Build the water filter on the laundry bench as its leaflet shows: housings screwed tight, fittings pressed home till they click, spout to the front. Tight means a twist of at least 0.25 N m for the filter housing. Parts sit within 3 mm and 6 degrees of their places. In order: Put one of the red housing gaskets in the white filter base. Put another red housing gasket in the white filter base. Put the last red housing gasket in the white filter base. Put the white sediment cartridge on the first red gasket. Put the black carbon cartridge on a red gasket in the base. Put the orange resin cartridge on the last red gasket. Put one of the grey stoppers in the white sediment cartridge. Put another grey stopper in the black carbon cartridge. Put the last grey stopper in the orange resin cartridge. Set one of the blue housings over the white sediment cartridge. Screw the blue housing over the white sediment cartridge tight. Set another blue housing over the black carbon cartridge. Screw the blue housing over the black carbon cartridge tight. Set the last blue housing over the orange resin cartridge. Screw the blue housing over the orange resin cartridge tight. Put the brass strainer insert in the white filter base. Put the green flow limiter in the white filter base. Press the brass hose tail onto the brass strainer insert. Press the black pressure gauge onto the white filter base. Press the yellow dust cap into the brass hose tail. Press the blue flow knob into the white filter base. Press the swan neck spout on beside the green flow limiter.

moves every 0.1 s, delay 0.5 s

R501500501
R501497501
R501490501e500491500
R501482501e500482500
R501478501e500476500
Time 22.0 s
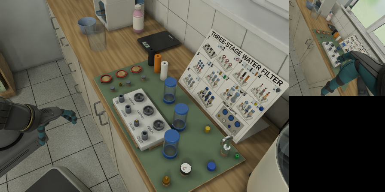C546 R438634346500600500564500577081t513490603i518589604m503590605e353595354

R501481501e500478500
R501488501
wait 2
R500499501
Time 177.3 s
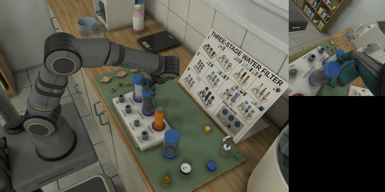C546 R503662413500600500461500592048t513509605i518570605m503569605e446587371

R501499500501552499500e471499508
R501499500501548498500
R502499500500545499500e479503528
R501499501500544500500
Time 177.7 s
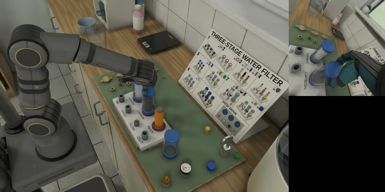C546 R503662413499600499540501592048t513508605i518570605m503569605e427581370

R502498501500547500500e482511548
R502498501500555500500
R502499500500562499500
R502500500500567500500
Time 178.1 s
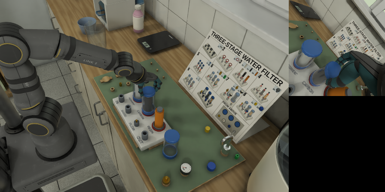C546 R503662413499600500588500548048t512508605i518570605m503569605e416580372

R502500500500568500500
R501500500500569500500
R501500500500568500500t502519498i500491499m500495499
R501500501500568500500
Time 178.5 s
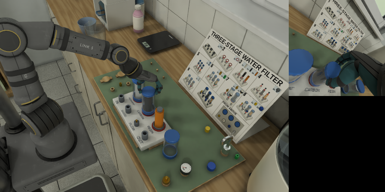C546 R503662413499600500600501494048t512508605i518569605m503569605e409583387

R501500501501564500500
R501500501501555501500e547525513
R501499500501541501500
R501499500500524501500
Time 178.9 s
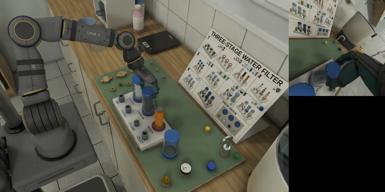C546 R503662413500600500566500425048t511507604i518569605m503568605e410596411

Rt505518498
R501499501501503500500
hold
hold
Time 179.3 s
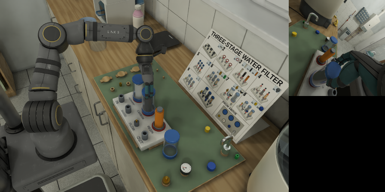C546 R503663413501600500496500400048t510508604i518569605m503569605e425609422

Rt503511500i499494500m500497500
Rt500502500i500499500m500499500
Rt500499500i500501500m500501500
Rt500499500i500501500m500502500
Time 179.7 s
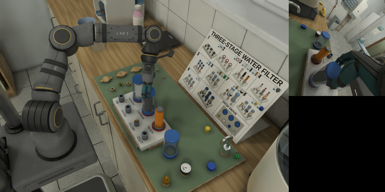C546 R503663412500600499474499403048t510508604i518569605m503569605e431611422

Rt500498500i500502500m500502500
Rt500498500i500503500m500503500
Rt501494500i500507500m500507500
R500499500t502496500
Rt502497500i500504500m501504500
hold
R500499499500496500500
R501499499500485500500
